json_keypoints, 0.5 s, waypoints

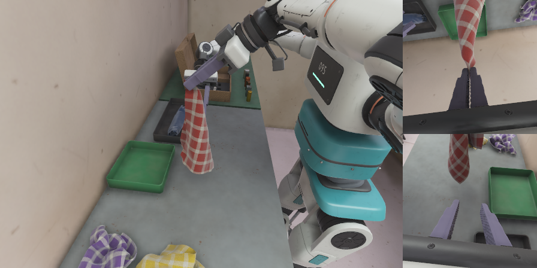R 494 -133 179, 0 72 -69, 100 -5 -5, 44. L 487 92 395, 70 -15 -70, 9 99 -13, 4. Base. Camera 409 623 624, 7 -81 -58, -99 -11 4
{"right": {"points": [494.5, -219.0, 262.0, 462.1, -131.1, 180.5, 526.0, -134.0, 177.1]}, "left": {"points": [403.2, 110.4, 478.6, 488.4, 104.1, 393.4, 486.3, 80.5, 396.5]}, "base": [0.0, 0.0, 0.000]}

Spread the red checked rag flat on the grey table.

{"right": {"points": [487.1, -214.1, 214.1, 457.2, -111.8, 151.2, 517.2, -112.1, 151.0]}, "left": {"points": [404.5, 109.9, 480.0, 488.4, 104.8, 393.4, 486.3, 79.8, 396.6]}}
